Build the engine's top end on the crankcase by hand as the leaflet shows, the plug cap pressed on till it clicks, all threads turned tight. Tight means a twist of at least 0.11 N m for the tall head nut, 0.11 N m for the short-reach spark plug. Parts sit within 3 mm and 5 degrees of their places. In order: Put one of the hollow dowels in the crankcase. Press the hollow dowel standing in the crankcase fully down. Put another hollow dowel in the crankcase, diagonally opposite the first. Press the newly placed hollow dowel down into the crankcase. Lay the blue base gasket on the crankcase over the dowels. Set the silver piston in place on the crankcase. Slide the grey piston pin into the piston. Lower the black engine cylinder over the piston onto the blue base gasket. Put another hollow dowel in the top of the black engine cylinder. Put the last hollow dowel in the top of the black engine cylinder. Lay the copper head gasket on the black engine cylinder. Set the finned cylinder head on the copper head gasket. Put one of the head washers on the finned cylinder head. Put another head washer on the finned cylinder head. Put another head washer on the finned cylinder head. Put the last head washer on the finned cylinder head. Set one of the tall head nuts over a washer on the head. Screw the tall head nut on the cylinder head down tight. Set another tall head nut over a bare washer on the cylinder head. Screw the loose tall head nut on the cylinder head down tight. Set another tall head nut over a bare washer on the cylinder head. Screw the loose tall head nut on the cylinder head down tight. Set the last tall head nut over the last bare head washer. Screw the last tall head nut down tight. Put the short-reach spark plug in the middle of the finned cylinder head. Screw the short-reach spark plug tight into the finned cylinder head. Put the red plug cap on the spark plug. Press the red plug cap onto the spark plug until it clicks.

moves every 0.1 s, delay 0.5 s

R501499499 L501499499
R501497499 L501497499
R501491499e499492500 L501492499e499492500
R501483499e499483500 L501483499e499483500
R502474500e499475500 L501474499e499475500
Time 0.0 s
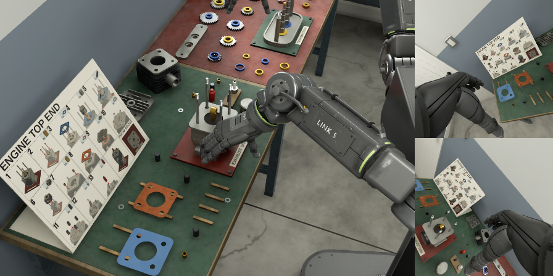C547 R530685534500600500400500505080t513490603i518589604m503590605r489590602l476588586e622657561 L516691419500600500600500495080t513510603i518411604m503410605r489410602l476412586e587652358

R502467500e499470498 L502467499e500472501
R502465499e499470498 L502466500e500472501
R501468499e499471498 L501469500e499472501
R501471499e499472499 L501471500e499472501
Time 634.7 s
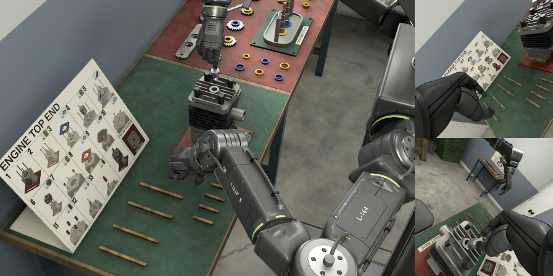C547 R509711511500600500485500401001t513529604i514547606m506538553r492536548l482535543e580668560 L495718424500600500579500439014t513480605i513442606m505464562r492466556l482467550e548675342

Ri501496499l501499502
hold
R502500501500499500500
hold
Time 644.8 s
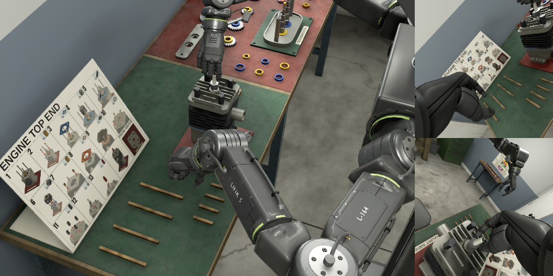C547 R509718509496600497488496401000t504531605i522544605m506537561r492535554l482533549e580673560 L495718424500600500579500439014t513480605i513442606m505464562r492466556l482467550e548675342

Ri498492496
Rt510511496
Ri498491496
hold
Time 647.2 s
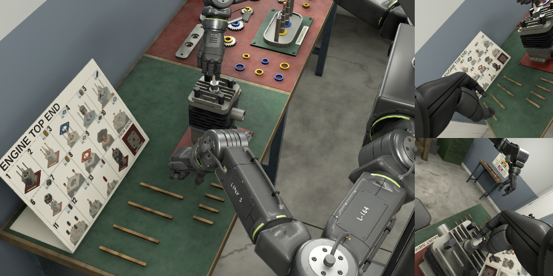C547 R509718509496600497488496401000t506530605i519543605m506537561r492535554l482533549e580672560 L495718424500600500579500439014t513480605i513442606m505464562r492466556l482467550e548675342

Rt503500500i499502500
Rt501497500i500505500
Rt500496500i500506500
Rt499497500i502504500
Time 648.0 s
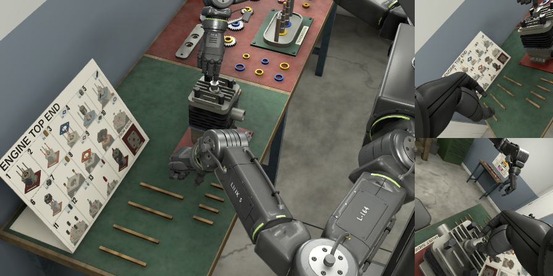C547 R509718509496600497488496401003t510527605i515548605m506537561r492535554l482533549e580673560 L495718424500600500579500439014t513480605i513442606m505464562r492466556l482467550e548675342

Rt503508499i498492498
Rt508511498i494489497
Rt509511498i494489497
Rt510506499i497494498
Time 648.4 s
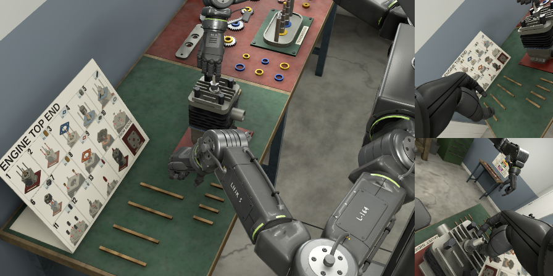C547 R509718509496600497488496401005t505526605i522549606m506537561r492535554l482533549e580673560 L495718424500600500579500439014t513480605i513442606m505464562r492466556l482467550e548675342

Ri498494498
Rt510507499
Rt509508498
hold
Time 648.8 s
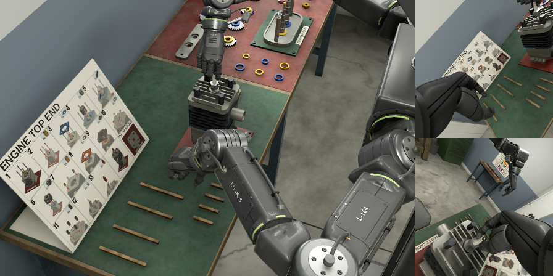C547 R509718509496600497488496401000t505532604i520542605m506537561r492535554l482533549e580673560 L495718424500600500579500439014t513480605i513442606m505464562r492466556l482467550e548675342

Ri498493497
hold
hold
Ri499493497
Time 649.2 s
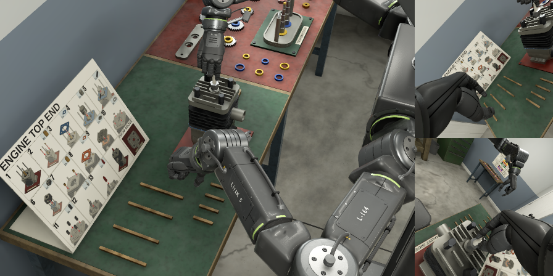C547 R509718509496600497488496401000t507530605i519543606m506537561r492535554l482533549e580672560 L495718424500600500579500439014t513480605i513442606m505464562r492466556l482467550e548675342

Rt505509498i500494497
Rt501502499i502501499
Rt498497499i504505500
R501500500t499496500i502506501
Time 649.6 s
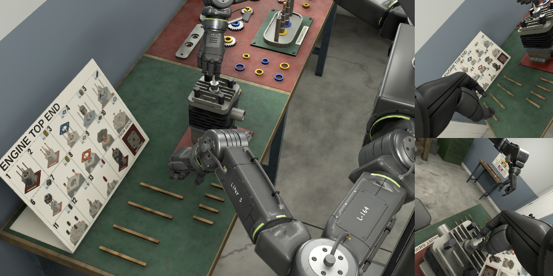C547 R509718509496600497488496401000t507529605i518543606m506537561r492535554l482533549e580672560 L495718424500600500579500439014t513480605i513442606m505464562r492466556l482467550e548675342

Rt501496500i498505501
Rt504496500i495504500
Rt506497500i494502500
Rt499500500i501500500
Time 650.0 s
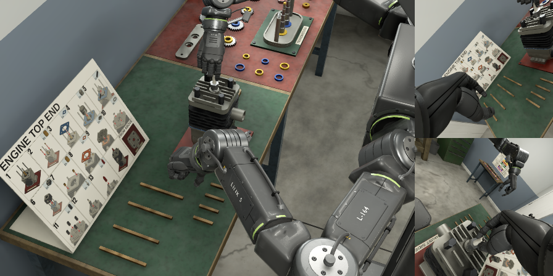C547 R509718509496600497488496401000t507529604i519545605m506537561r492535554l482533549e580673560 L495718424500600500579500439014t513480605i513442606m505464562r492466556l482467550e548675342

Rt501501500i499501500
Rt503501500i498502499m500500501r500499501l500500501
hold
Ri497502500
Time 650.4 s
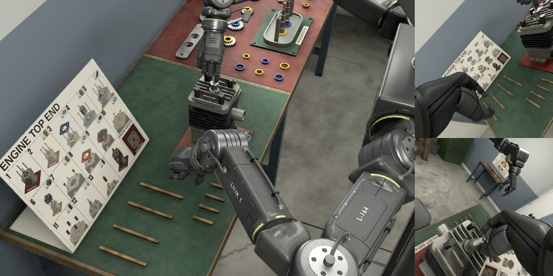C547 R509718509496600497488496401006t507525604i518550606m506537561r492535554l482533549e580673560 L495718424500600500579500439014t513480605i513442606m505464562r492466556l482467550e548675342

R502500502
hold
hold
R501500501
hold
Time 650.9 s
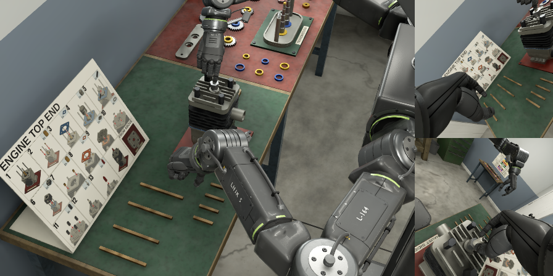C547 R509718509496600497488496401007t512525604i514553605m506537562r492534555l482533549e580673560 L495718424500600500579500439014t513480605i513442606m505464562r492466556l482467550e548675342

hold
hold
Rt500505500i501494500
hold
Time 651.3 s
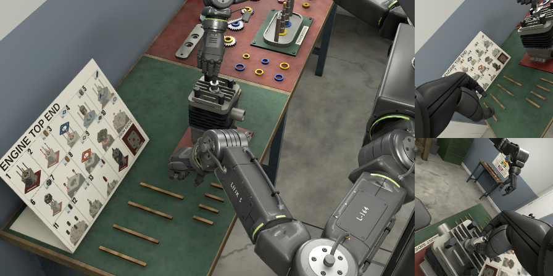C547 R509718510496600497488496401008t513525604i513554606m506537562r492534555l482533550e580673560 L495718424500600500579500439014t513480605i513442606m505464562r492466556l482467550e548675342

Ri501494500
Rt500504500i500496500
Rt500503499i501495498
Rt501510496i502488495m500500498r500500499l500500499
Rt501516493i503483492m500500497r500500497l500500498
Rt502517493i503482492l501500498
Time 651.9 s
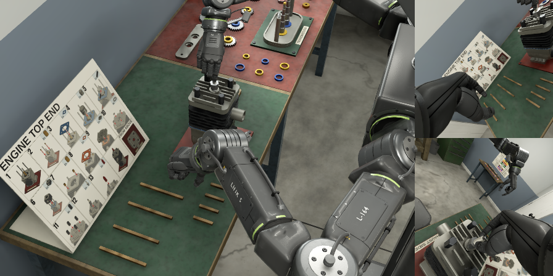C547 R509718510496600497488496401002t513528604i513550606m506537562r492534555l482533550e580673560 L495718424500600500579500439014t513480605i513442606m505464562r492466556l482467550e548675342

R502499501499507500500m500500497l501501498
R502499501499522500500r500500498l501501498
R502499500499535499500t501513495i501486494m500500497r500500498l500500498
R502499500498544499500t501511496i499487495r500500498l500500498e523477513
R502499500498547499500t503513496i500485494m500500497r500500498l500500498
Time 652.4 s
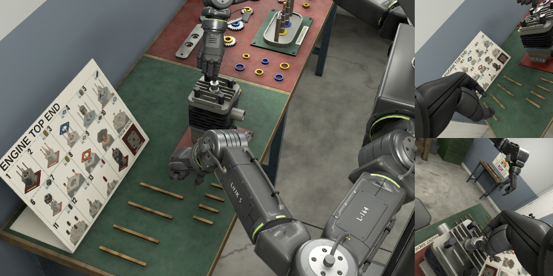C547 R509718510496600497488496401000t513530604i513548605m506537561r492534554l482533549e580673560 L495718424500600500579500439014t513480605i513442606m505464562r492466556l482467550e548675342

R502499500498548500500t504515495i501484493r500500498
R501499501498548500500t505516494i503483493m500500498l500500498
R501499501497548500500m500501498r499501499l500501499
R502499501497548499500l500501499e501461484
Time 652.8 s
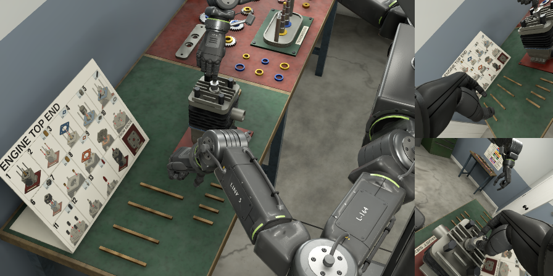C547 R509719510496600497469496405000t512531604i516548605m506537557r492534551l483534546e583671563 L495718424500600500579500439014t513480605i513442606m505464562r492466556l482467550e548675342

R502499501497548499500
R502499501497549499500r500501499
R501498501498549500500
R501498501498550500500e481488477
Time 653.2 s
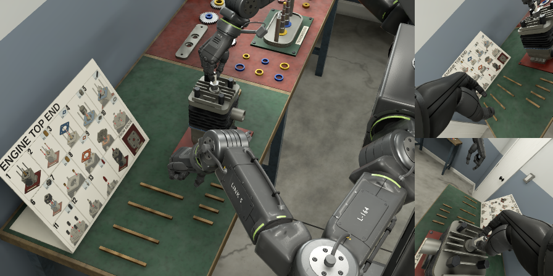C547 R509719509496600498425496434000t512530604i513547605m506537554r492534549l482534544e589660564 L495718424500600500579500439014t513480605i513442606m505464562r492466556l482467550e548675342

R501498501499550500500
R502499501499549499500t504513496i502485494r500501499
R502499501499549499500t504515495i502483493e475491467
R502499500498549499500t504510497i502489496e475489462
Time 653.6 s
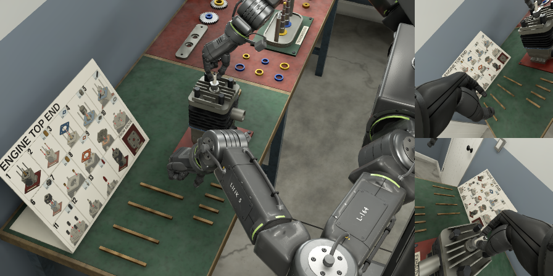C547 R509719509497600497402497482000t512531604i514548606m506538553r491535548l482535543e589649559 L495718424500600500579500439014t513480605i513442606m505464562r492466556l482467550e548675342

R503499500498549499500t503508497i501491496e476488458
R503499500499549499500i501492497e477491457
R503499500499548498500t503509497i502489496e478491453
R502499500499541499500t502511496i502487495e483491457
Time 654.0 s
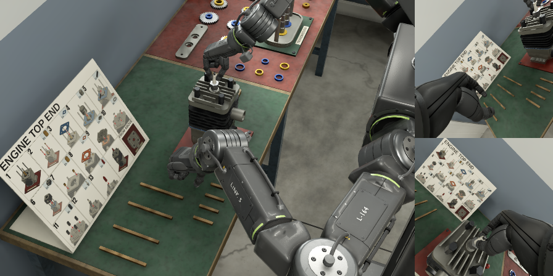C547 R509719510497600497407498537000t512530604i514548606m506538553r492535547l482535543e583645551 L495718424500600500579500439014t513480605i513442606m505464562r492466556l482467550e548675342

R502498500499527500500t502513496i502486495
Rt503515495i503484494
R503499500500505500500t503516494i503482493
Ri503482492
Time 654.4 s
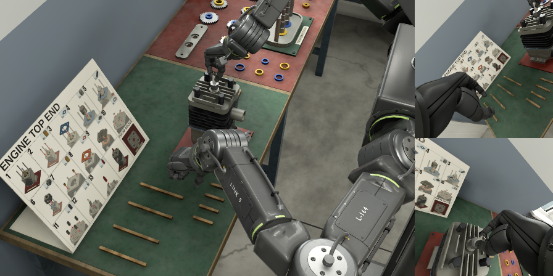C547 R509719510497600497440500580001t513530604i513548605m506538553r492536547l482535543e575642539 L495718424500600500579500439014t513480605i513442606m505464562r492466556l482467550e548675342

R502499500t502513495i500484493
Rt501508497i498488495
Rt501503499i500496499
Rt501500500i503500500
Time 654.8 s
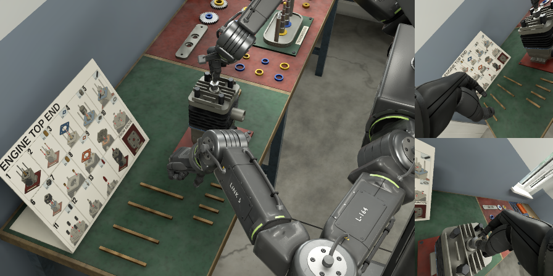C547 R509719510496600497473502596000t513531604i513548606m506538553r492536547l482535543e571639528 L495718424500600500579500439014t513480605i513442606m505464562r492466556l482467550e548675342

Rt501499500i502501500
Rt500498500i501501500
Rt500498500i501501500
Rt500496500i501503499
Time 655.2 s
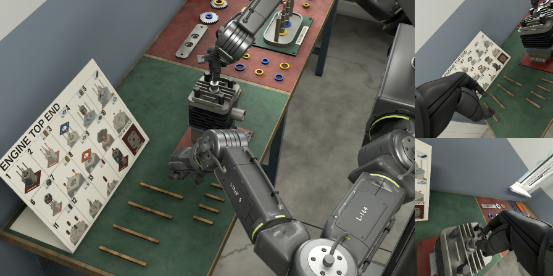C547 R509719510497600498474501597000t513530604i514548606m506538553r492536547l482535543e571639528 L495718424500600500579500439014t513480605i513442606m505464562r492466556l482467550e548675342

Rt500498500i501503499
Ri499503500m500499503r500499502l500500501
Rt499499500i497502500m500500505r500499503l500499503
R501499501500498500500i496501500m500500505r500497504l501498504
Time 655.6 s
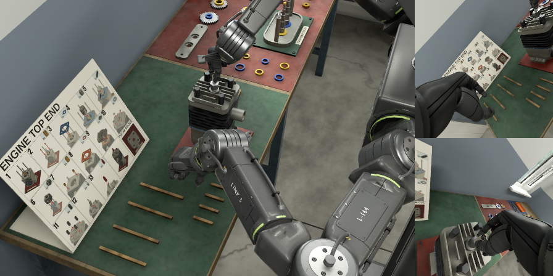C547 R509718509497600498474501597003t514529604i517550606m506538553r492536547l482535543e571639528 L495718424500600500579500439014t513480605i513442606m505464562r492466556l482467550e548675342

R501499501500483500500m499500505r500499505l500499504
R501499501501465501500t499499500i497500500m499499504
R502499501501451501500m500499503r500501503l500500502e520501538
R502499501502444502500r500500502
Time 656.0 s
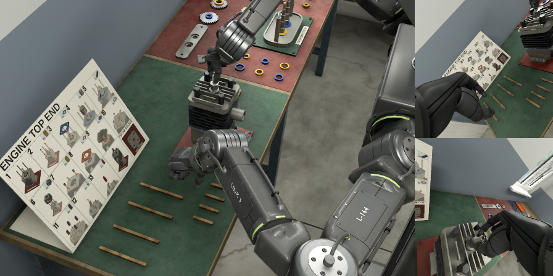C547 R509718509497600498474501597007t514526604i518553606m506538554r492536547l482535543e571639528 L495718424500600500579500439014t513480605i513442606m505464562r492466556l482467550e548675342

R502499500502442502500m500500501r500500502l500500501e526515552
R502499500502441502500l500500501
R502499500502441502500
R502499500502441502500
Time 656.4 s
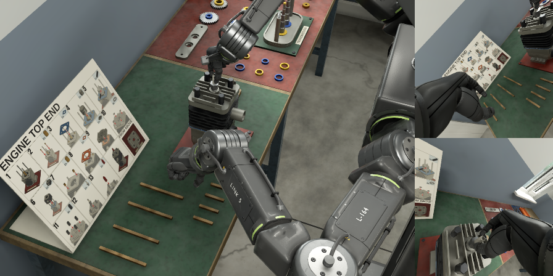C547 R509718510497600497460501591008t513525604i514555606m505537560r492534553l482533548e573638531 L495718424500600500579500439014t513480605i513442606m505464562r492466556l482467550e548675342

R502499501501441502500e523527538
R502500501501440502500
R501499502501441502500
R499499502501441503500
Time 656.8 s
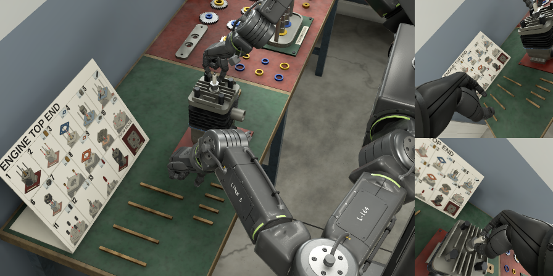C547 R509718510498600498413499549008t513525604i513555606m505536562r492534555l482533549e581641546 L495718424500600500579500439014t513480605i513442606m505464562r492466556l482467550e548675342

R499498501500441503500
R500499501500441502500
R501499501500440502500
R502499500500442502500e474535488
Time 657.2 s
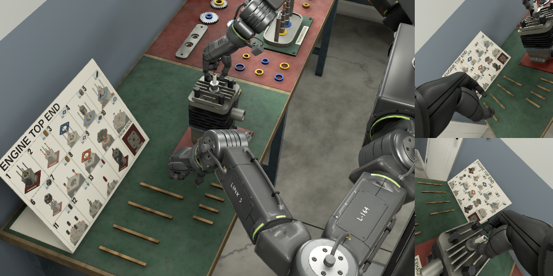C547 R510719509499600499401499484008t513525604i513555606m505536562r492534555l482533550e588649558 L495718424500600500579500439014t513480605i513442606m505464562r492466556l482467550e548675342

R502499499499456502500
R501499498
R501499499500489501500
hold
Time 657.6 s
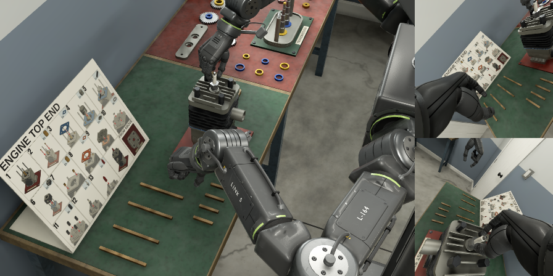C547 R509719510498600500432498427008t513525604i513555606m505536562r492534555l482533550e588663565 L495718424500600500579500439014t513480605i513442606m505464562r492466556l482467550e548675342

hold
hold
hold
Rt500504500i501494500
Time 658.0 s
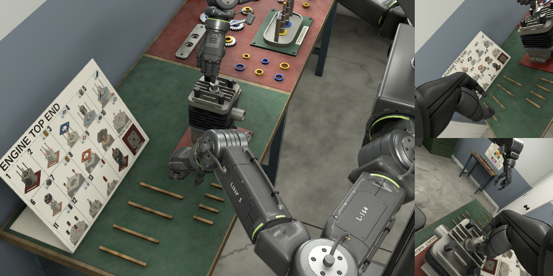C547 R509718510497600498478497403008t513525604i513555606m505536562r492534555l482533550e582673562 L495718424500600500579500439014t513480605i513442606m505464562r492466556l482467550e548675342

hold
Rt500504500i501494500
Rt500504500i501494500
Rt500499500i500498499
Rt501506498i501492497r500500499
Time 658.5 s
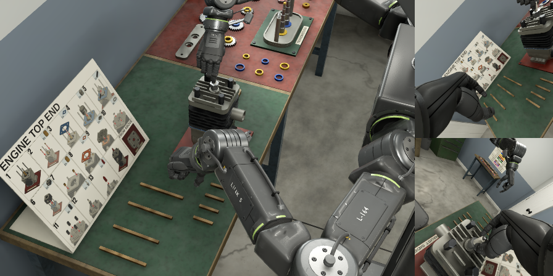C547 R509718510497600498481497402008t513525604i513555606m505536562r492534555l482533550e581673561 L495718424500600500579500439014t513480605i513442606m505464562r492466556l482467550e548675342

Rt501512496i502487494m500500497r500500497l501500498
Rt502516494i503484493
R502499501500507500500
R502499501499521500500i501484493m500500497r500500498l500500498
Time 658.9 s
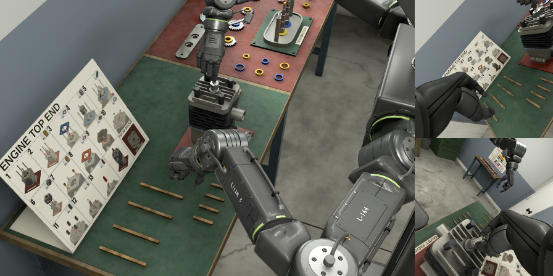C547 R509718509497600498481497402002t513528605i514549606m505536562r492534555l482533550e581673561 L495718424500600500579500439014t513480605i513442606m505464562r492466556l482467550e548675342

R502499500499535499500t502516494i499483492r500500498e518483511
R502499500498543499500m500500497r500500498l500500498
R502499500498546500500t504516494m500500497r500500498l500501498
R501499500497547500500t507516494r500500498
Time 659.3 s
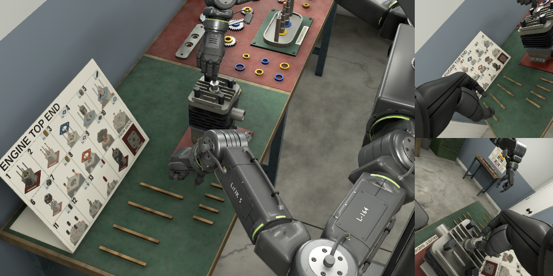C547 R509718509497600498481497402000t513529604i515547605m505537560r492534553l482533548e581673561 L495718424500600500579500439014t513480605i513442606m505464562r492466556l482467550e548675342

R501499500497548500500e510454491
R501499500497548499500t508516494m500501498r500501498l500501498e503456485
R502499500498548499500e499465484
R502499500498548499500
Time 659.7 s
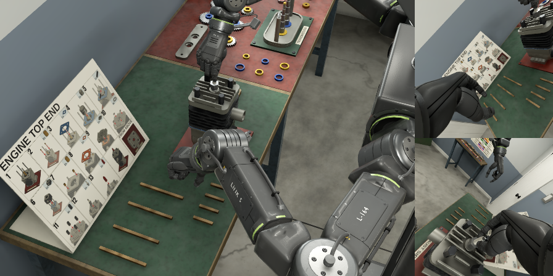C547 R509719510497600499457498410000t511530604i517546605m505537557r492534551l482533546e586668564 L495718424500600500579500439014t513480605i513442606m505464562r492466556l482467550e548675342

R501498501498548500500t510516494r499501499
R501498501498549501500
R501498501498549501500
R501498501498549500500e477490473
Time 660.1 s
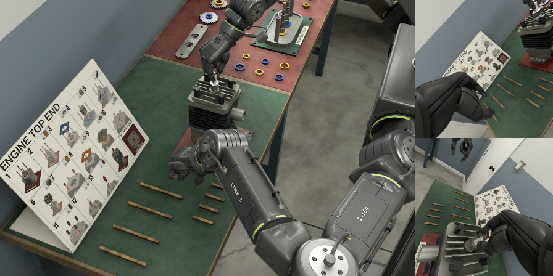C547 R509719509497600499414497450000t510531603i517546605m505537554r492534549l482534544e590655563 L495718424500600500579500439014t513480605i513442606m505464562r492466556l482467550e548675342

R502499501498548500500t509513495i499486494r500501500
R502499500499548500500t506508498i498491497e475486463
R502499500499548499500t504507498i500492497e475485458
R503499501499548499500t498505498i502490496e477480451
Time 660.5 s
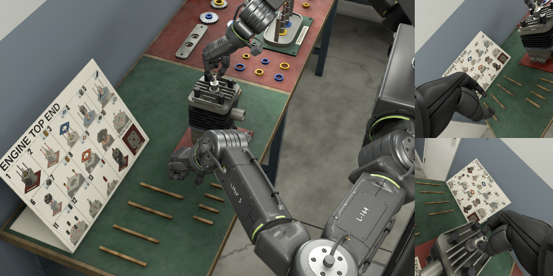C547 R509719509498600498400498494000t510531603i517546605m505538553r492535547l482535543e587649557 L495718424500600500579500439014t513480605i513442606m505464562r492466556l482467550e548675342

R504499501499548499500t496505498i502488495e478486453
R504499501499549499500t496508497i502487495e480491454
R504499500499542499500t496510496i502485494e483495460
R505498500499527499500t498512495i502484493e490496472
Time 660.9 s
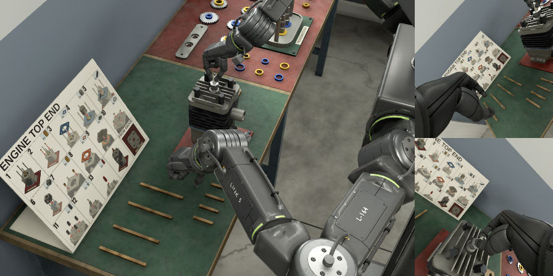C547 R509719509497600497415499553000t518532603i513547605m505538553r491536547l482535543e580646548 L495718424500600500579500439014t513480605i513442606m505464562r492466556l482467550e548675342

hold
R506499500i502485493
R506499500499502500500
Rt497510496
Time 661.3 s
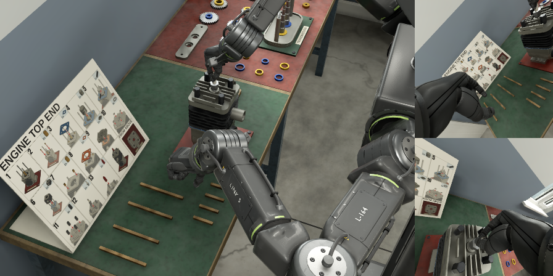C547 R508719509497600498455500589000t517533603i515546605m505538553r491536547l482535543e573640534 L495718424500600500579500439014t513480605i513442606m505464562r492466556l482467550e548675342

Rt496511496i500484493
R502499500500500500500
hold
hold
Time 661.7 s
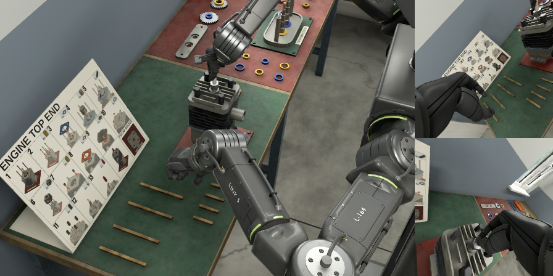C547 R508719510497600498477501597000t517536602i515544605m505538553r491536547l482535543e571639527 L495718424500600500579500439014t513480605i513442606m505464562r492466556l482467550e548675342

Rt498512495i502483492
hold
Rt497509496i501487494m500500501r500500501l500500501
R505499500t496499500i500497498m500498503r500499504l501498502
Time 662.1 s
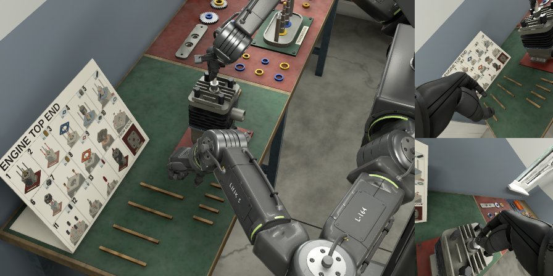C547 R508718510496600498478501598000t518536603i516544605m505538553r491536547l482535543e571639526 L495718424500600500579500439014t513480605i513442606m505464562r492466556l482467550e548675342

Rt495490502i499508500m500498506r500498506l501498505
Rt496488502i499510501m500500505r500499503l501498506
Rt495487502i499511501m500500504r500500502
Rt496492500r500500502l500500502
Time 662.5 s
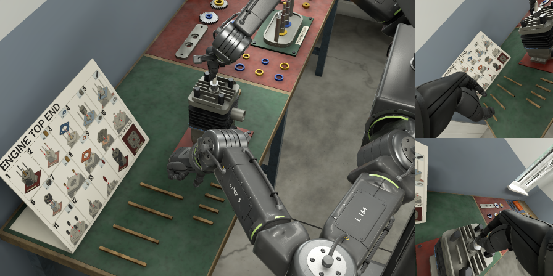C547 R508718510496600499478500598000t517537603i514544605m505538553r491536547l482535543e570639526 L495718424500600500579500439014t513480605i513442606m505464562r492466556l482467550e548675342

Rt499498500i500502500m500500502l500500501
R500501500500499500500t500501500i500499500m500500502
R501500500500485500500r500500501
R503500500500465500500
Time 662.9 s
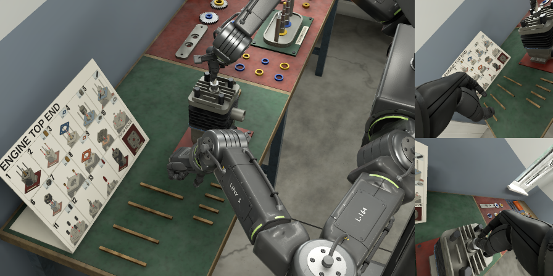C547 R508718510496600499478500598001t515529604i513550605m505536558r491534552l482533548e571639526 L495718424500600500579500439014t513480605i513442606m505464562r492466556l482467550e548675342

R504499500501449500500m500501501e521500541
R504499501501440501500r500499501
R503499501502437502500e528515556
R502499500502436502500
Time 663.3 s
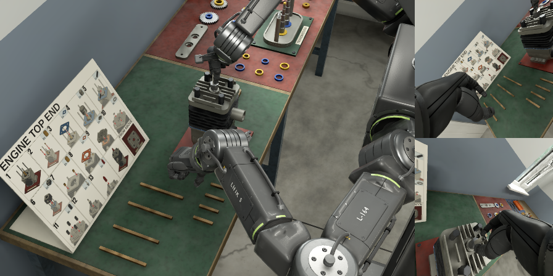C547 R509718510496600499478501597010t512523604i513556606m505536561r492534554l482533550e571639526 L495718424500600500579500439014t513480605i513442606m505464562r492466556l482467550e548675342

R502499500502436502500
R502499500502435502500
R502498501501436502500e524530541
R501498501501437502500
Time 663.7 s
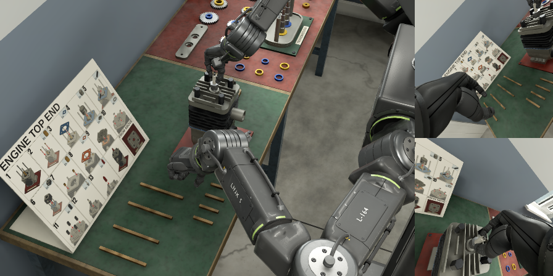C547 R509719509498600498443500582009t512524605i513555606m505536562r492534555l482533550e576639537 L495718424500600500579500439014t513480605i513442606m505464562r492466556l482467550e548675342

R500499502501438503500e510550532
R499499502500437503500
R499499502500436503500
R501499501500435502500
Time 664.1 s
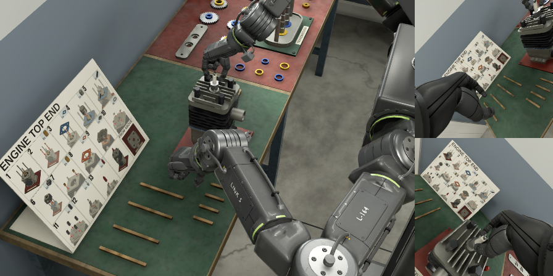C547 R509719509498600499401499515009t512524605i513555606m505537562r492534556l482533550e585644553 L495718424500600500579500439014t513480605i513442606m505464562r492466556l482467550e548675342

R502499500500435502500
R502499499500435502500e466527478
R501499499499447502500
R501500499499467501500
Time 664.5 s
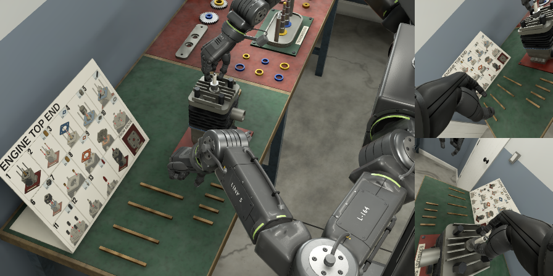C547 R509719509498600500415499447009t512524605i513555606m505537562r492534556l482533550e589658563 L495718424500600500579500439014t513480605i513442606m505464562r492466556l482467550e548675342

hold
hold
hold
hold
